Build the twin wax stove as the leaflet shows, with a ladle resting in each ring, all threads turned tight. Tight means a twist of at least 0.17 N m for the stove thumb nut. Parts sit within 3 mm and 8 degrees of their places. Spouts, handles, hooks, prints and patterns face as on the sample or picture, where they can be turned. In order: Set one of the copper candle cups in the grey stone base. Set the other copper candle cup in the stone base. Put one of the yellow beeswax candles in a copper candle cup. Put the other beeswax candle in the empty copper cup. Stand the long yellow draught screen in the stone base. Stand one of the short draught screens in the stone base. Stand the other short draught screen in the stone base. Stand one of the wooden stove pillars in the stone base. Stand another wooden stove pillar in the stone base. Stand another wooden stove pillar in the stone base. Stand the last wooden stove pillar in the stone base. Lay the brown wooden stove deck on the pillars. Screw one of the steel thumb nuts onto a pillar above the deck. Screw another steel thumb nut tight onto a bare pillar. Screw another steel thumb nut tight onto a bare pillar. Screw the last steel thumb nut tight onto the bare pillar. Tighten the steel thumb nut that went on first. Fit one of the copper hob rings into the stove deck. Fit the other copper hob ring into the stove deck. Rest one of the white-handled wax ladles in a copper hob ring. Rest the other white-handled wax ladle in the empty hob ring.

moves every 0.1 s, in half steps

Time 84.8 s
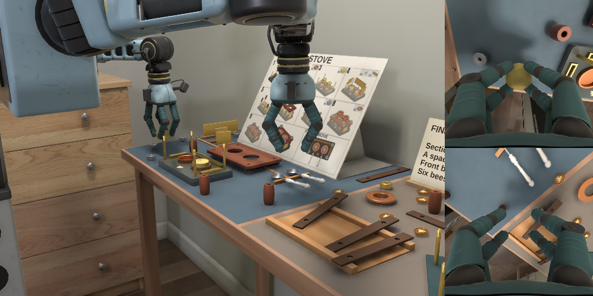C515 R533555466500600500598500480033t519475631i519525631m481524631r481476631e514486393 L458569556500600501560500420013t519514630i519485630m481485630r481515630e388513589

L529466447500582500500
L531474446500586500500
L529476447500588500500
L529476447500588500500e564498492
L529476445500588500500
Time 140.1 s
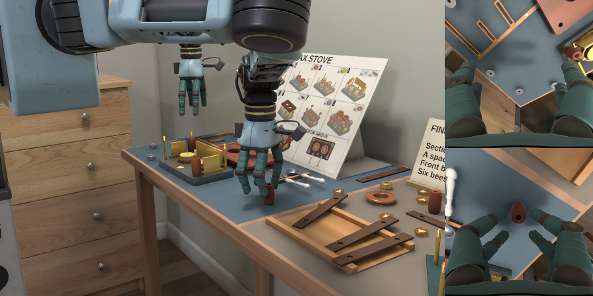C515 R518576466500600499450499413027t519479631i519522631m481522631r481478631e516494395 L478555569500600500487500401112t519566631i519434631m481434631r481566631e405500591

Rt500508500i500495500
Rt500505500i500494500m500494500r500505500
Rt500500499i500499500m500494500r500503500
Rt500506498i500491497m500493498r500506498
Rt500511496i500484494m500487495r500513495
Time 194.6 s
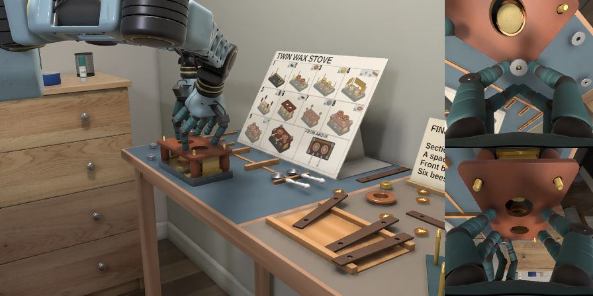C515 R484563513475588540415500447059t519462631i519538631m481537631r481462631e478493421 L480565544500600500408500540018t519517631i519483631m481494626r481506627e416501584

Ri500501501
L502502501
hold
Lt500492497i500514495m500505498r500495498
Lt500499500i500499500m500501500r500501500
L502500501t500502500i500498500m500498500r500502500
L502498501t500504500i500495500m500496500r500504500
L501498502500488500500t500506499i500493499m500490501r500509501
Ri500501500 L497500503500468500500t500506500i500495500m500488503r500512503
L490500503500436500500t500503500i500498500m500488503r500512503
Rt502497500i500501500 L484500502500400500500t499500500m500491503r500509503
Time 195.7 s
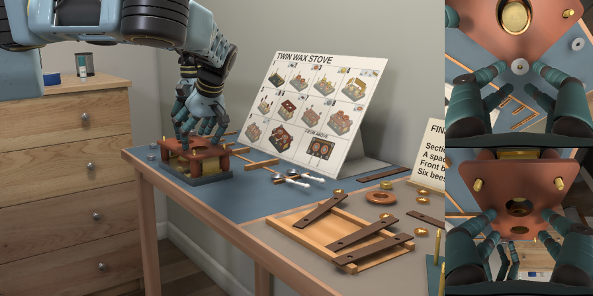C515 R484563513475588540415500447059t519462631i519538631m481537631r481462631e478493421 L480565544500600500405500530032t519525631i519476631m481484628r481516629e416500584

Ri500501501 L479500499500374500500t500499500
L478500495500362500500r500503501
L480502493500358500500m500498501
L480502489500356500500
Rt501496500 L483502484500354500500r500501500e497514503
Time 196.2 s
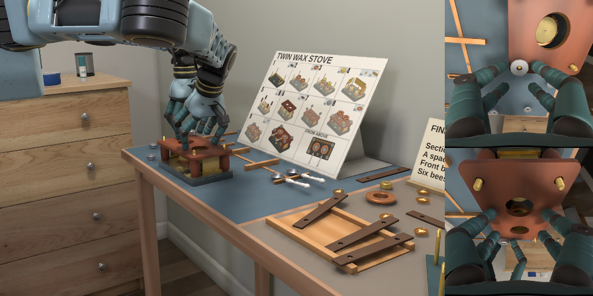C515 R484563513475588540415501447060t519462631i519538631m481537631r481462631e478493421 L476565543500600500417500444031t519524631i519476631m481477631r481522631e414501587

L487500481498354501500
L492500479498356501500
L496500478500356500500
L503500479500356500500
Ri500501502 L507502478500356500500
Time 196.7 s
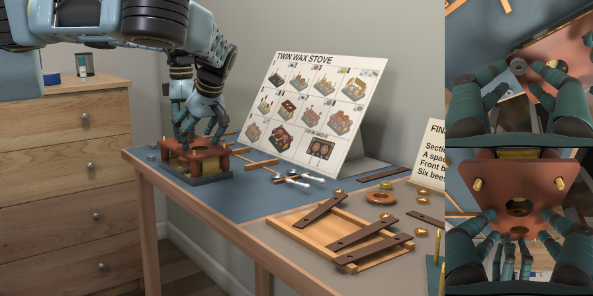C515 R484563513475588540415500447060t519462631i519538631m481537631r481462631e478493421 L474565539500600500517500401031t519524631i519477631m481477631r481523631e414503586

L511502480500356500500
Rt500496501 L514502482500354500500
L517500487500354500500
L520500491500356500500
L521500494500356500500
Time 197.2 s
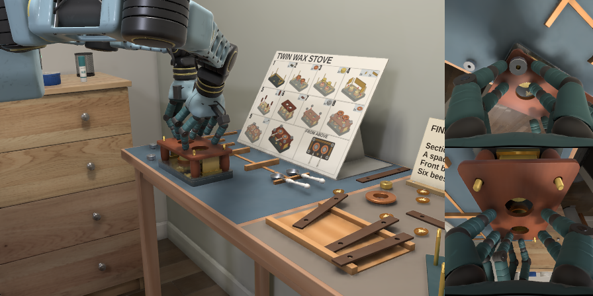C515 R484563513475588540415500447060t518462631i519538631m481537631r481462631e478493421 L477565535500600500594500465031t519524631i519477631m481477631r481523631e417505581

Rt501497501 L523502500500356500500
L522502505500356500500
L521502509500356500500
L520500513499356498500
L517500516499356498500
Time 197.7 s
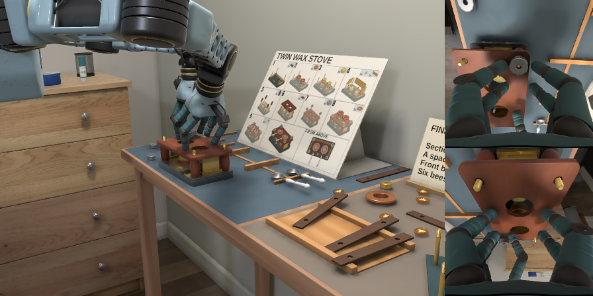C515 R484563513475588540415500447059t518462631i519538631m481537631r481462631e478493421 L482565536500600500578500563031t519524631i519477631m481477631r481523631e418506577

L513500519500356500500
L508502523500356500500
L504502522500368500500t500495500i500505500m500506500r500495500
Ri500501501 L501502518500392500500
Rt501496500 L499500513500426500500t500495500i500505500
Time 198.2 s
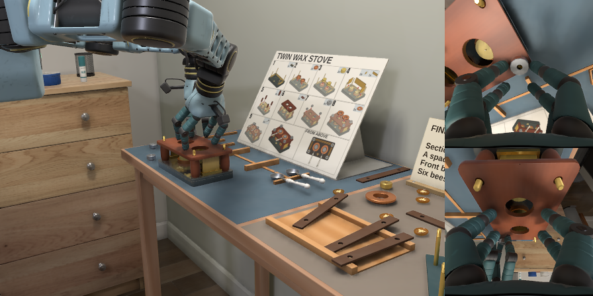C515 R484563513475588540415500447059t518462631i519538631m481537631r481462631e478493421 L483565540500600500491500600025t519521631i519479631m481480631r481520631e417507578

L500502506500460500500t500495500i500505500m500506500r500495500
L501502502500496500500t500499500i500505500r500495500
L501502496500530500500t500497499i500504499m500504499r500497499
L501502489500568500500t500491496i500513495m500512495r500489496
L500502484500606500500t500484493i500521490m500519490r500482491
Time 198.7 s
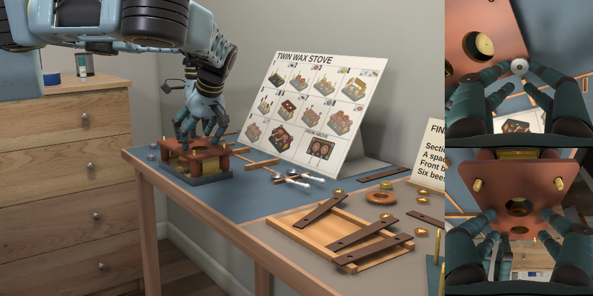C515 R484563513475588540415500447060t519462631i519538631m481537631r481462631e478493421 L483565540500600500490500599020t519519631i519483631m481487630r481514630e417507578

L494502479500632500500t500483493i500523489m500520489r500480490
Ri500502501 L490502478500646500500t500483494i500524489m500514493r500485493
L487502481500650500500r500488494
L483502484500652500500
L480502489500652500500
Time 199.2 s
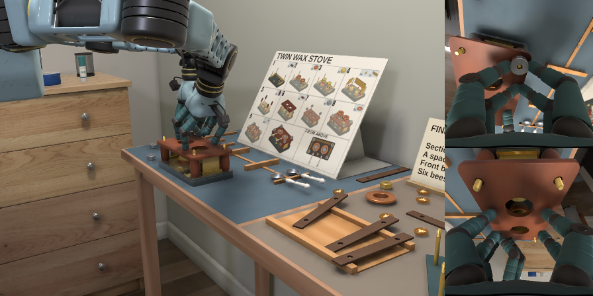C515 R484563513475588540415500447060t519462631i519538631m481537631r481462631e478493421 L481565536500600500579500562018t519518631i519483631m481495627r481506627e418505578

L478502493500652500500
L477502500500652500500
L476502504500652500500
L480502509500652500500
L481502513500652500500
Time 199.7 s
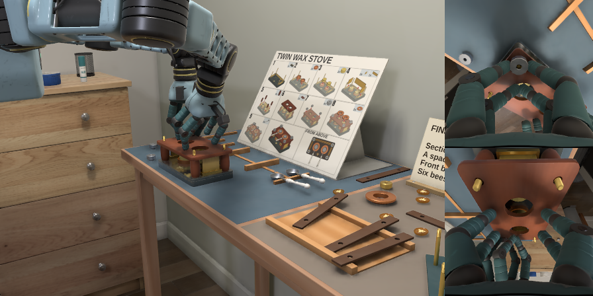C515 R484563513475588540415500447060t519462631i519538631m481537631r481462631e478493421 L476565535500600500591500459018t519517631i519483631m481495627r481506627e416504582

Rt501497501 L484502519500652500500
L489502521500652500500
L494502524500654500500
L498502525500654500500
L504502524501652502500
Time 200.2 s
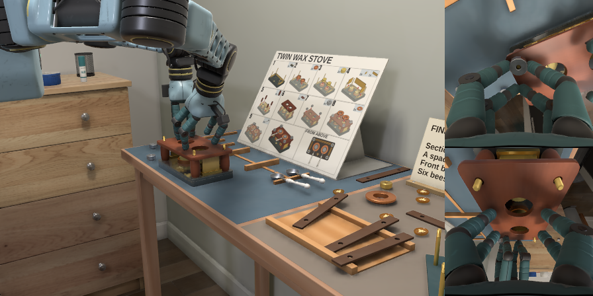C515 R484563513475588540415500447060t519462631i519538631m481537631r481462631e478493420 L474565539501600500505500400019t519517631i519482631m481495627r481506627e414502586

Ri500503501 L510502524501652502500
L514502521501652502500
L519502518500652500500
L522502515500652500500t500486494i500526487
L525502510500652500500
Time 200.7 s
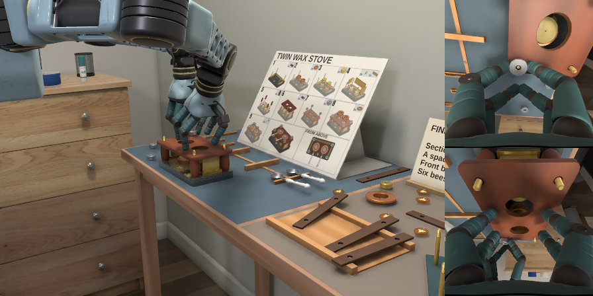C515 R484563513476588540415500447060t519462631i519538631m481537631r481462631e478493420 L476565544500600500414500449018t519516631i519482631m481495627r481506627e414501587

L524502504500640500500
L521502501500616500500
L514502496500580500500
Rt501496500 L509502494500544500500
Rt501495500 L501502489t500484494i500525489
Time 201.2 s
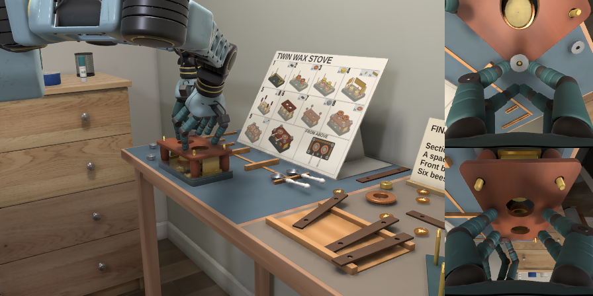C515 R484563513476588540415500447060t519463631i519539631m481537631r481462631e478493420 L480565546500600500402500520018t519517630i519482631m481495627r481506627e415500585

Ri500501501
hold
Rt501494501i500500501
hold
Lt500485494
Ri500500501 Lt500490496i500518492m500505497r500495497
Rt501494500 L499500488t500500499i500505498m500492502r500507502
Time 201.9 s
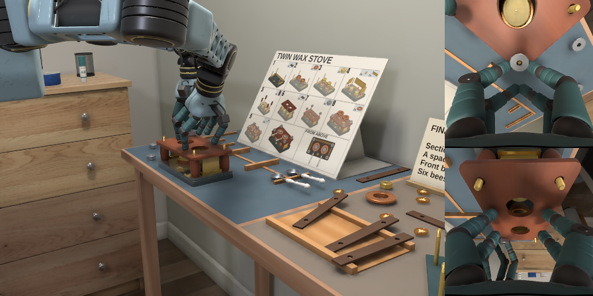C515 R484563513476588540415500447060t519463631i519539631m481537631r481462631e478493420 L480565546501600501403500524018t519516630i519482631m481495627r481506627e415500585

Rt501493500 Lt500506501i500495500m500482504r500516504
Ri500499501 L499496488t500507501i500494500m500482504r500516504
L498482492t500506501i500494500
Ri500500502 L499468498498496501500t500506500i500494500m500491501r500508501
L498464501498476501500t500503500i500497500
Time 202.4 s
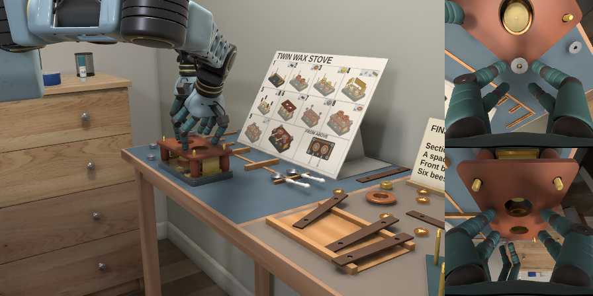C515 R484563513475588540415500447060t519461631i519537631m481537631r481462631e478493420 L480563544500600500403500524032t519524631i519476631m481477631r481523631e416499584

Rt501495501 L496468499498454501500
L491480498500434500500
L489490497500424500500
Rt501496501i500501501 L489498497500418500500
L489500497500418500500
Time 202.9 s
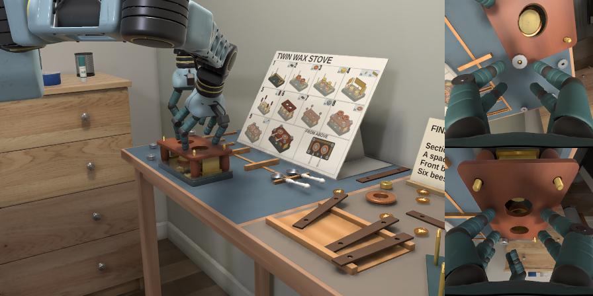C515 R484563513475588540415500447061t519460631i519538631m481537631r481462631e478493420 L478558543501600500402501481035t519526631i519474631m481474631r481525631e415497586

L489502497500418500500
Rt500498500i500501501 L489502497500418500500
Rt500503500i500493500m500494500r500506500 L488502495498416501500
Rt500511499i500483498m500484498r500516498 L488500495498420501500
Rt500518498i500474495m500475495r500525495 L491500496498432501500
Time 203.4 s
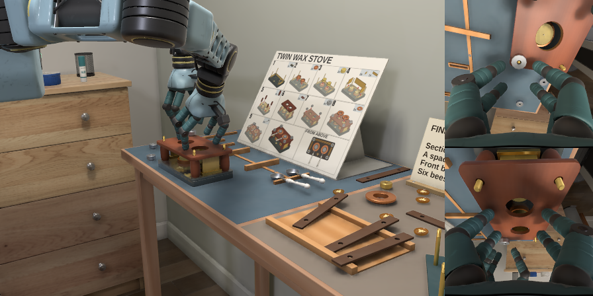C515 R484563513475588540415500448063t519459631i519539631m481533631r481467631e478493421 L476559542500600500429500429035t519526631i519474631m481474631r481525631e414498587

Ri500476496m500481496r500519496 L491500498500448500500
Rt500514499i500484498m500495499r500505499 L496500499500468500500
Rt500508500i500498501m500508502r500493502
Rt501500501i500514503m500519503r500482503
Rt501494502i500518503m500519503r500481503
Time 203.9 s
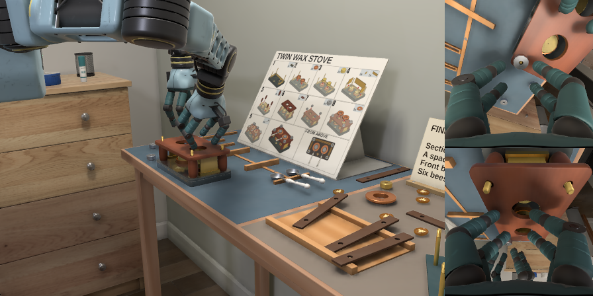C515 R485564514477588541415503448038t517467630i519522629m481521629r481479629e478494420 L475559542500600500448500414035t519526631i519474631m481474631r481525631e414498588

Rt501494501r500485501
Rt502493501i500515501
Rt502493502i500517501
Rt502492502i500520501
Rt502491502i500522501
Ri500524500
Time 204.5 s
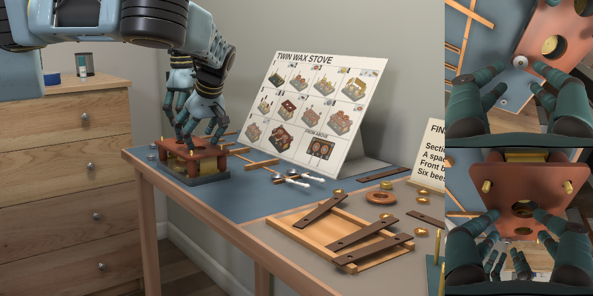C515 R484563513477588542415503447044t518466631i519527630m481537631r481462631e478493420 L475558542500600500448500415035t519526631i519474631m481474631r481525631e414498588

Rt502489501i500526500
Rt502488501i500528499
Rt502487501i500530499
Rt502486501i500532499
Rt502485500i500533498
Rt502484500i500535497
Rt502483500i500537497
Rt502481500i500539496
Rt502480500i500540496
Rt502479500i500542495
Rt502478499i500544494
Rt502477499i500546493
Rt502476499i500547493
Rt502475499 L498504501501498502500
Rt502474499i500548492 L492516500501494502500
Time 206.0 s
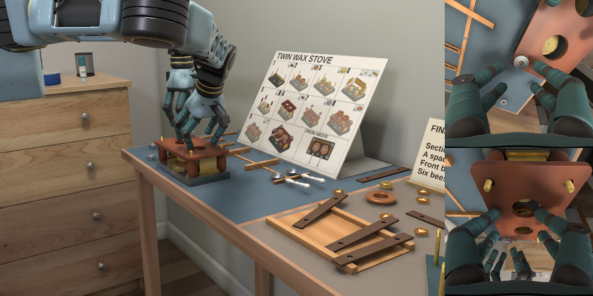C515 R484563514476588541415502447046t519467631i519529630m481537631r481462631e478493420 L475559542500600500448500414035t519526631i519474631m481474631r481525631e414498588

Ri500549491 L490528501501490502500
Rt502473498i500550491 L490538501
Rt502477497i500549490 L494538502
Rt499510500i500527491 L496526501t500500501i500502500m500502500r500498500
Rt498519501i500511495 Lt500501500i500505500m500505500r500495500
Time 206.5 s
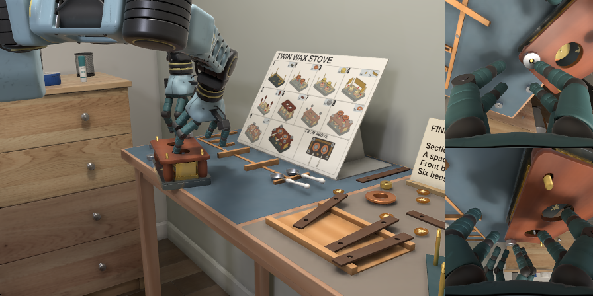C515 R484565513475588541415501447101t520446630i519564627m481537631r481462631e478494421 L473562541500600498451498413037t519528630i519475631m481475631r481525631e413500589

Rt498520501i500506498 L498524507t500501501
Ri500501500 Lt500501501i500505500m500505500r500495500
Ri500496501 Lt500502501i500505500m500505500r500495500
Ri500492502 Li500505500m500505500r500495500
Ri500488503 Li500505500m500505500r500495500
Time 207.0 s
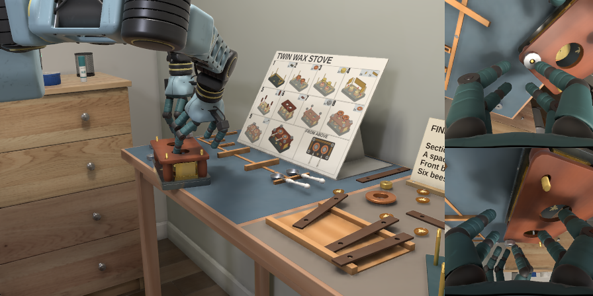C515 R484566513475588541415500447081t518462631i519559628m481537631r481462631e478494421 L474563541500600497452498412030t519529629i519482631m481482631r481517631e413500589

Ri500482503 Lt500502502i500505500m500505500r500495500
Ri500482502 Li500505500m500505500r500495500
Ri500486501 Lt500502502i500505500m500505500r500495500
Li500505500m500505500r500495500
Ri500496500 Li500505500m500505500r500495500
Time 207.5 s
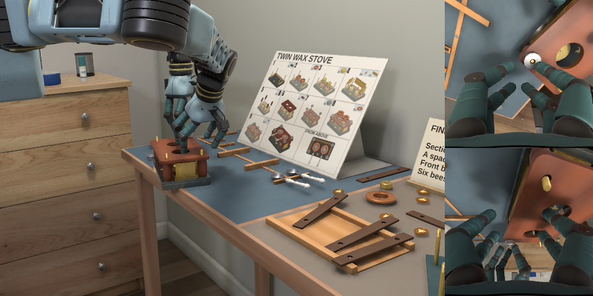C515 R484566513475588541415500447062t518462631i519540631m481537631r481462631e478494421 L474563541500600497452498412024t519529629i519489631m481489631r481511631e413500589

Li500505500m500505500r500495500
Li500505500m500505500r500495500
Li500505500m500505500r500495500
Lt500497501i500507497m500507497r500493497
Lt500486498i500520488m500521487r500479487
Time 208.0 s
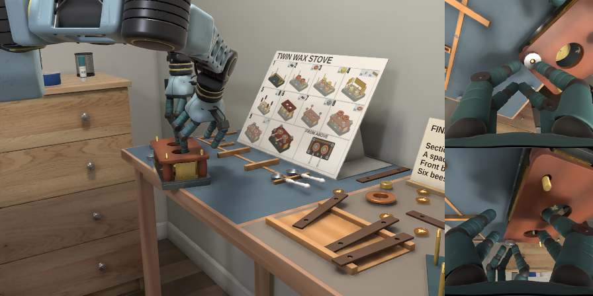C515 R484565513475588541415500447061t518462631i519539631m481537631r481462631e478494421 L474563541500600497452497412016t519529629i519497630m481494631r481506631e413500589

Lt500475493i500531475m500534474r500466473
Lt500470489i500532470m500538466r500461465
Li500528474r500462466
Lt500476491i500518483
L497516505504506501500t500480493i500516486
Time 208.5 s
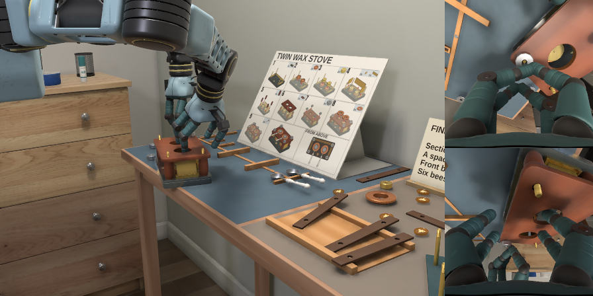C515 R484566513475588541415500447061t518462631i519539631m481537631r481462631e478494421 L474563541500600498451498413000t519519626i519512620m481495630r481504630e413500589

L498516507504514501500
L500516508504528501500i500517485
L501516510505538503500t500481493
L501516512505540503500
L501516510504536501500i500516485m500536467r500464467
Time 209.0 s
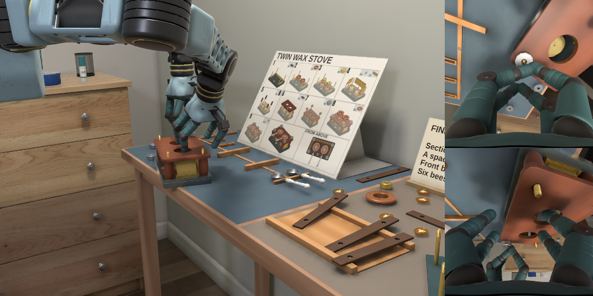C515 R484566513475588541415500447061t518462631i519539631m481537631r481462631e478494421 L474563542500600498436499423000t519519626i519511620m481495630r481504630e413500589

L500516508504526501500t500482493
Lt500485494i500514486m500533470r500467469
Lt500484493i500515484m500534467r500466467
L495514505504502501500i500514485m500533468
Lt499485494i500514485r500467469
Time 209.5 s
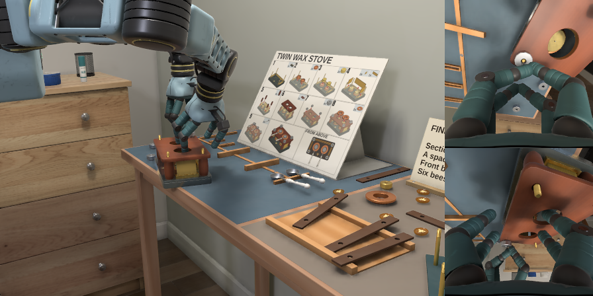C515 R484566513475588541415500447061t518462631i519539631m481537631r481462631e478494421 L475564543500600498428499431000t519518626i519510619m481495628r481504628e413500589

L497514505t499486495i500513486m500532470r500468470
Lt500487495i500513486m500531470r500469470
L499510502i500512486m500530471r500470470
L499498502t500488495i500512487m500529472r500471471
L499484502502498501500i500512487r500472472
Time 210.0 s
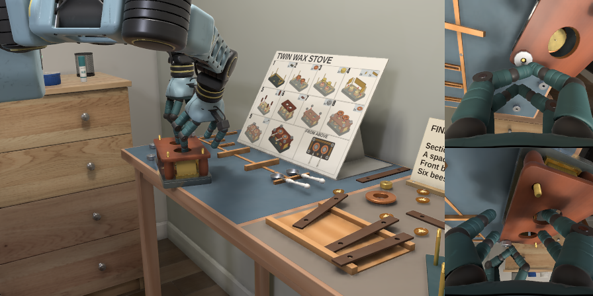C515 R484565513475588541415500447061t518462631i519539631m481537631r481462631e478494421 L474564543500600499427499431000t519518625i519509618m481495626r481504626e413500589

L498472501502482501500t500489496i500512488m500528474r500472474
L498466499502464499500t500491497i500509491m500525478r500475478
L496470493502444499500t500496500i500500498m500516487r500483487
L496482491502434499500t500506504i500478508m500494501r500506501
L497494488500428500500t500514507i500461512m500475506r500526506
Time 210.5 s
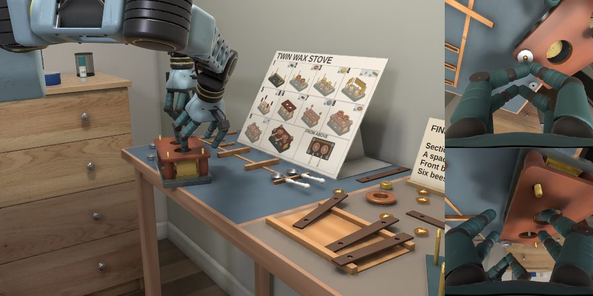C515 R484565513475588541415500447061t518462631i519539631m481537631r481462631e478494420 L474559542500600500452500412002t519519628i519501620m481493625r481507625e414498588

L497498488500426500500t500515506i500461511m500472507r500528507e506510490
L497500488500424500500t500509503i500474506m500478505r500522505
L497498490500424500500t500502500i500489502m500490502r500510502
L497498490500424500500t500498499i500498501m500498500r500502500
L497498490500424500500i500501501m500501500r500499500
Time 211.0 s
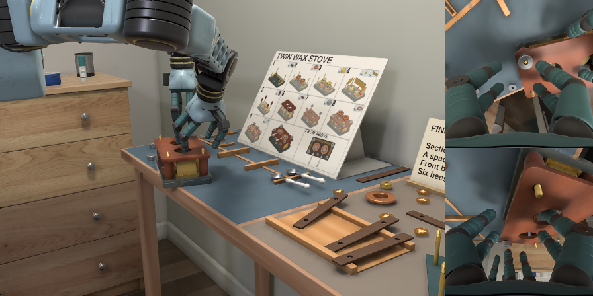C515 R484566513475588541415500447061t518462631i519539631m481537631r481462631e478494420 L474559540499600500499500400044t519530632i519470630m481469631r481530631e414499587

L497500488500424500500t500498500i500502501m500502500r500498500
L497500488502424499500t500498500i500502501m500503500r500497500
L495498489502426499500t500498500i500502501
L496498491502428499500t500498500m500502500
L496498493499438498500m500502500
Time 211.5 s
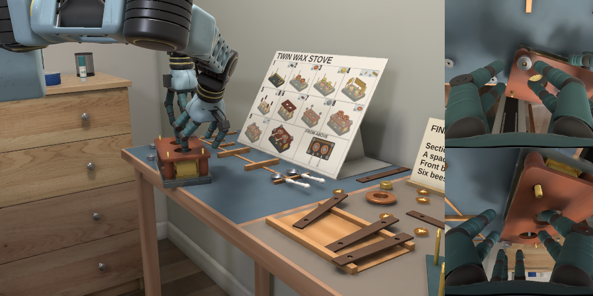C515 R484566513475588541415500447061t518462631i519539631m481537631r481462631e478494420 L474559537499600500555501417039t519527631i519472631m481472631r481528631e415499585

L497500495499452498500i500501500r500499500
L497500497500472500500t500499500i500501500
L498498499500486500500r500499500
L498498499i500502500m500501500r500498500
hold
